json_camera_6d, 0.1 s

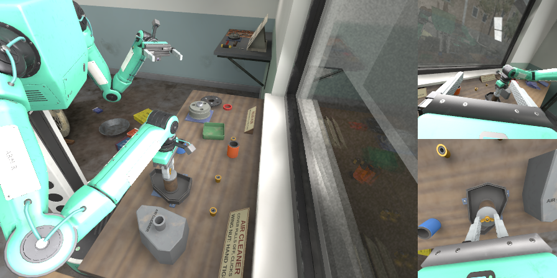R -143 115 753, -4 77 64, -23 62 -75, 31. L -169 -327 845, 57 59 -57, -80 24 -54, 110. Camera 1414, 2 -77 -64
{"right": {"position": [-0.143, 0.115, 0.753], "rotation": [0.973, 0.173, -0.155, -0.230, 0.616, -0.754], "gripper": 0.031}, "left": {"position": [-0.169, -0.327, 0.845], "rotation": [0.183, -0.768, -0.614, -0.804, 0.243, -0.542], "gripper": 0.110}}

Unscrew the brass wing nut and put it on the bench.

{"right": {"position": [-0.143, 0.113, 0.751], "rotation": [0.985, -0.087, 0.147, 0.168, 0.636, -0.753], "gripper": 0.025}, "left": {"position": [-0.170, -0.327, 0.845], "rotation": [0.181, -0.768, -0.614, -0.804, 0.243, -0.542], "gripper": 0.110}}
